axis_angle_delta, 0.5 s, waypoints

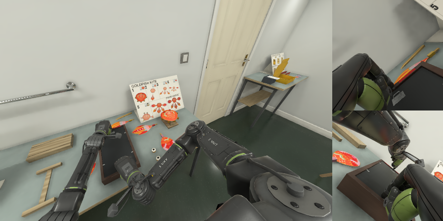R 438 31 48, 53 16 -83, 80 23 55, 0, tips 21 44 80, 17 49 125, 6 43 75, -10 40 66, -22 39 59. L 734 45 56, 54 -12 -83, -81 19 -56, 0, tips 21 -45 80, 17 -48 125, 6 -43 74, -10 -40 66, -22 -38 60. Base. Camera 100 -41 604, 70 -37 -60, -47 -88 0

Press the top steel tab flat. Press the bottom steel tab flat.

right position: -0.1 -0.1 -0.4; rotation: -0.54 0.84 0.05 0.4; thumb: 0.0 0.0 -0.1; index: 0.0 -0.4 -0.1; middle: 0.0 -0.1 0.1; ring: 0.0 0.0 0.0; little: 0.0 0.0 0.0
left position: -1.0 -0.1 -1.0; rotation: 0.23 0.97 0.09 0.2; thumb: 0.0 0.0 0.0; index: 0.1 0.6 -0.2; middle: 0.0 0.0 0.0; ring: 0.0 0.0 0.0; little: 0.0 0.0 0.0
base: 0.0 0.0 0.0
